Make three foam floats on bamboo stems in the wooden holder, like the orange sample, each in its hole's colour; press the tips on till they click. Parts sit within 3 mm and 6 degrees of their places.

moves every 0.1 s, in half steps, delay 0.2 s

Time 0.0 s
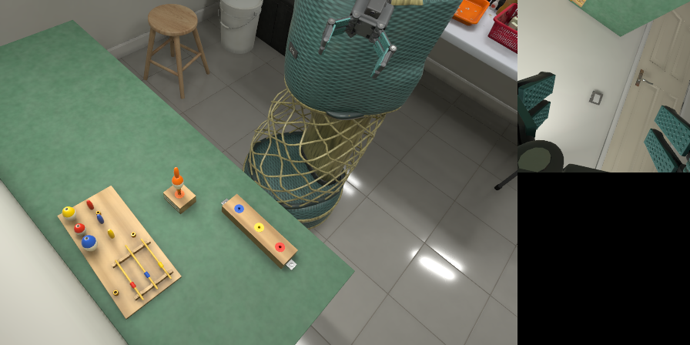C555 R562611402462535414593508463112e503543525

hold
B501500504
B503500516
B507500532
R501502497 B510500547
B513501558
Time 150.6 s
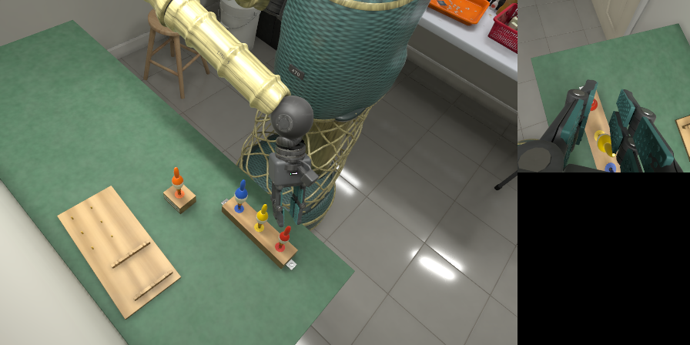C555 R537676345513587452404499473028e445601454

R472496528500462498500e449540540
R472504526500462500500e454550533
R473514524500462500500
R484526516500474500500
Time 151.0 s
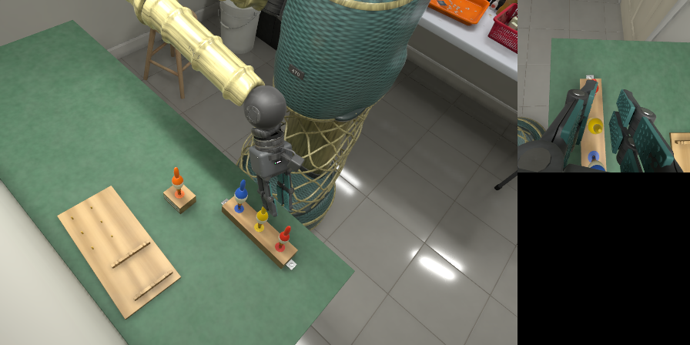C555 R531675351526586457415500447028e435610462

R493536507500486500500
R500544502e493528495
R500546500e497526492
R500538500e497520494
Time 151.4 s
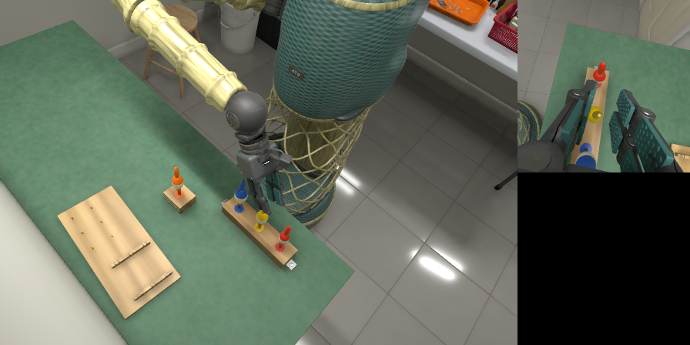C555 R528683353532586461423500436028e431618464

R502526500
R502516500
R500510500
hold
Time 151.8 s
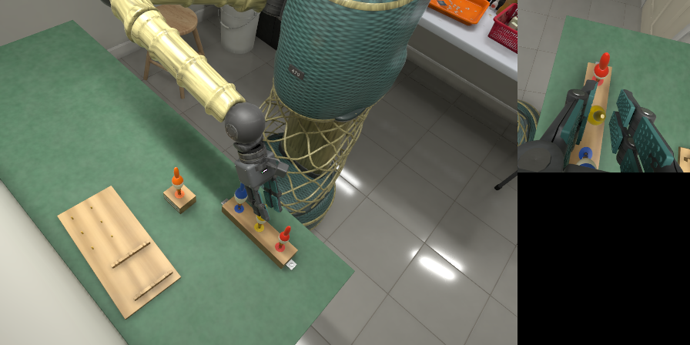C555 R529689353532586461423500436028e430621463

hold
R502498500500500500472
hold
R500500500
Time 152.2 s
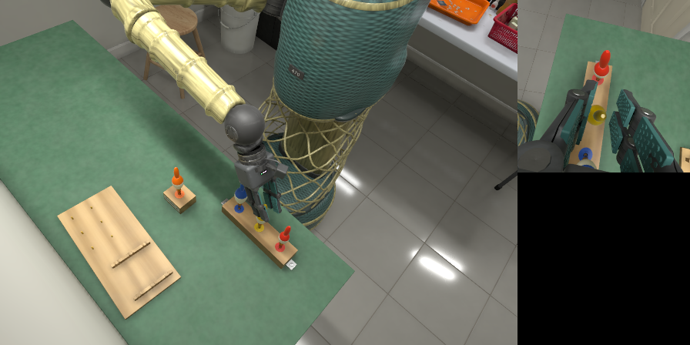C555 R528690353532586461423500436028e430621463

hold
hold
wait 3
R507500509495500505500
R514498514489500510500
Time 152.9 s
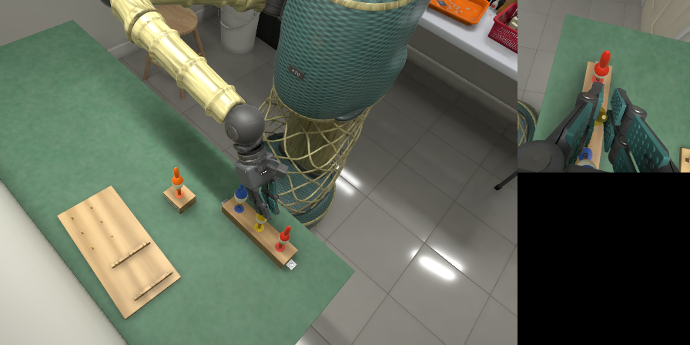C555 R528690353532586461423500436012e430621463

R512500510
R505502503499500504500
hold
R500502500500500500510
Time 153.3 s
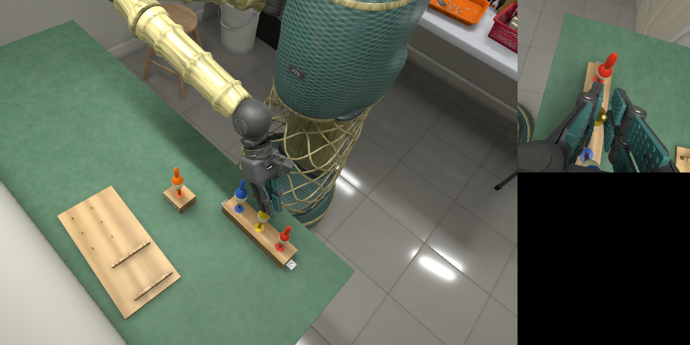C555 R530689355528586457423493436012e431617463

R502502500500500500508
hold
hold
R500498500502500498500
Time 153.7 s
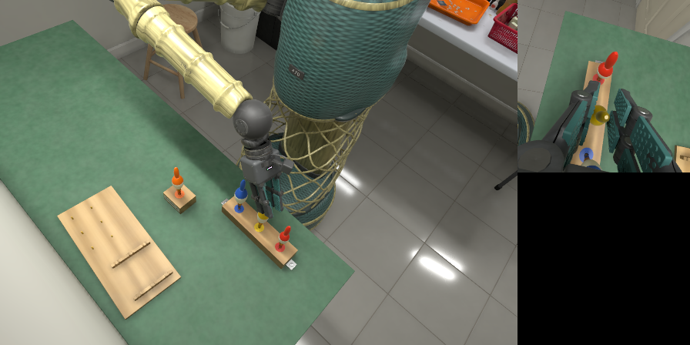C555 R530690355528586457423493436021e432617463

R493498497505500493500
R488500490508500489500
R488500490e490528501
R493500493e494518501
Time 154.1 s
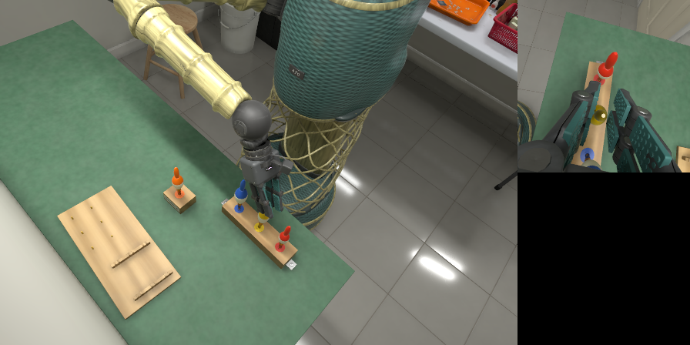C555 R529690354530586459423497436020e430619464

R497498496500500500500e498506500
Re500498500
R502494502
R505488503
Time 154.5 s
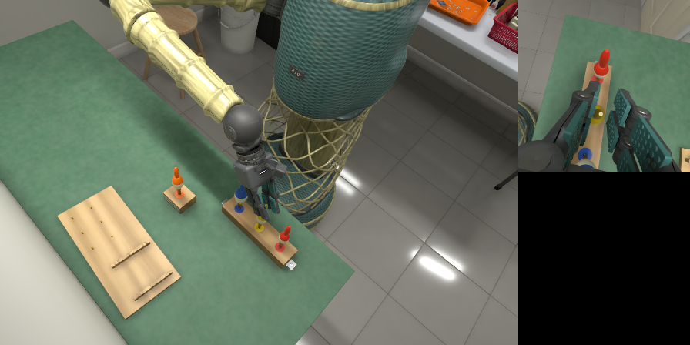C555 R528690353533586461423500436020e430622464

R505476503
R503468504500500500507
R500466502
R500470502500502500540e503488504
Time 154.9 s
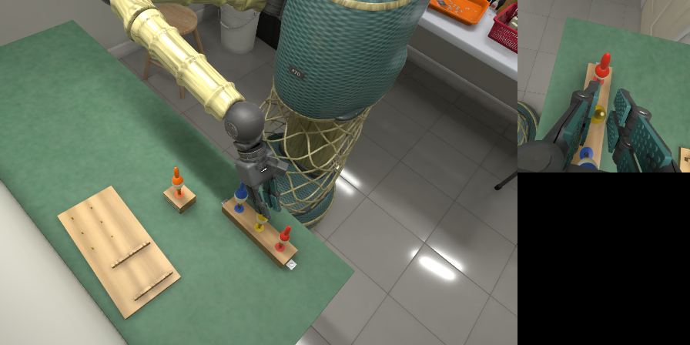C555 R529686354533586461423500436021e430618464

R501470508500508500540e501482508
R500470514500516500540e504466514
R500472524500526500540e505450521
R500482530502534500533e507448521
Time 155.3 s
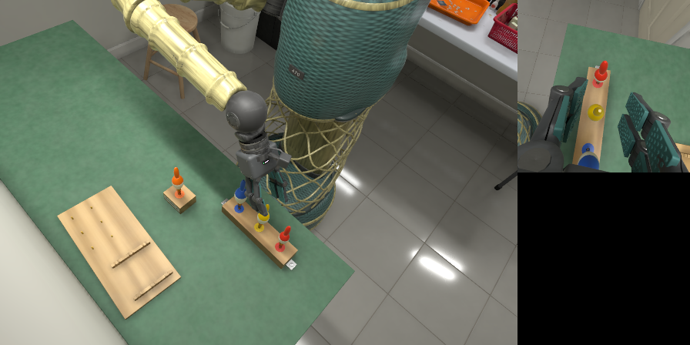C555 R528679355531586459420500440073e430613466

R498488531502536500500e511448519
R496490531502534502500e513450516
R497488533500534502500e516452514
R499488533500536500500e516454514
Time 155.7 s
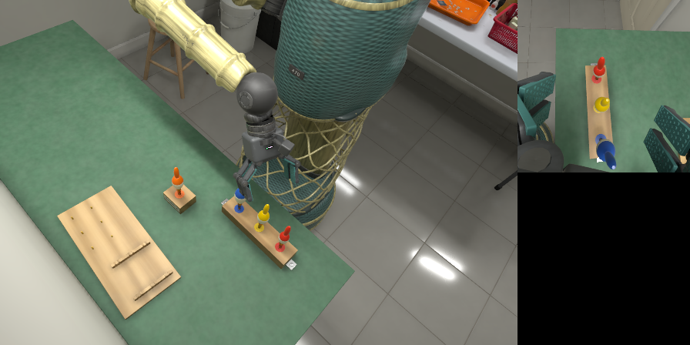C555 R528676361520586454408501461111e433602471

R499488533502536500500e518456510
R498488531502534502500e517460508
R500492524502526502500
R500496516502518500500
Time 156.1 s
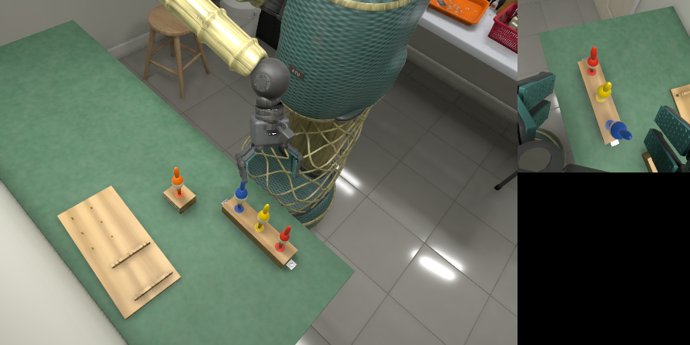C555 R528673368507586450401500486111e436593473

R499498506
hold
R500500500500500502500
hold
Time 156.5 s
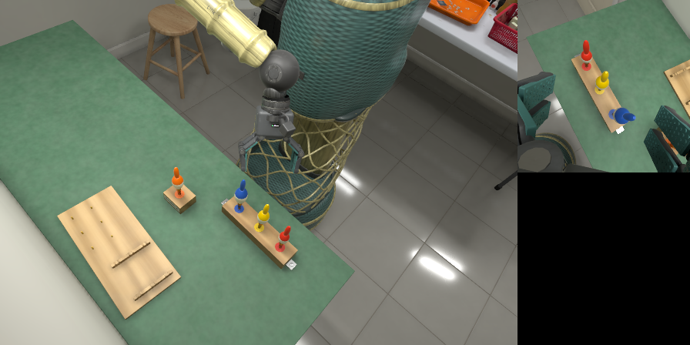C555 R527672371502587450400501497111e437590474

hold
R501500492500508500460
R501500482500518500460
R502500475500528500460
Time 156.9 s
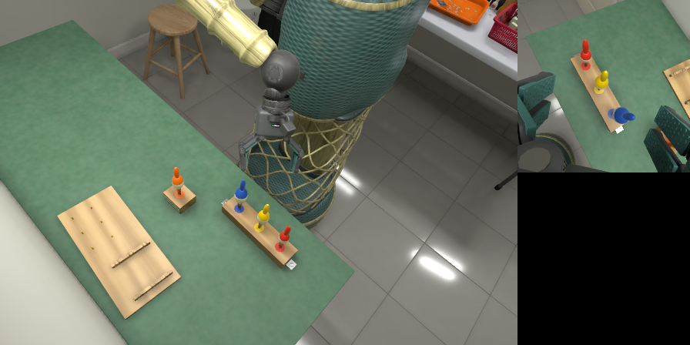C555 R527672371501587450400500498111e438590473

R501502478500534500460e534484467
R499502480500538500460e535486465
R499502478500538500467
R501504478500538500500
